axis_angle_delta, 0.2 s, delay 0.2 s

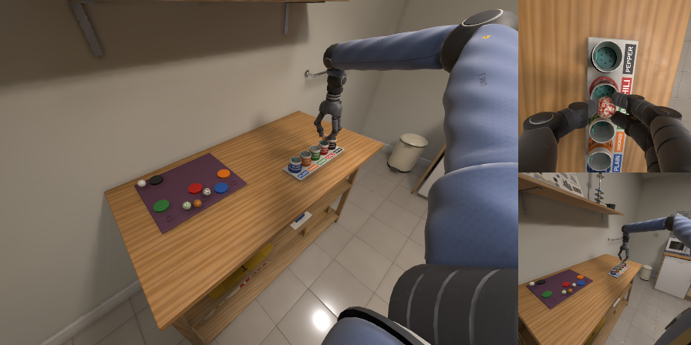R 814 -715 121, -3 -1 -100, -95 -30 3, 18, tips 0 -21 177, 15 19 178, -15 20 178. Base. Head -24 40. Camera 134 -44 627, 70 -31 -65, -41 -91 0

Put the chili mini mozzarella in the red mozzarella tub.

position: 0.0 0.0 -0.4; rotation: -0.93 -0.25 0.26 0.1; gripper: 0.3; thumb: 0.0 0.3 -0.1; index: 0.0 -0.2 -0.1; middle: 0.0 -0.2 -0.1
base: 0.0 0.0 0.0
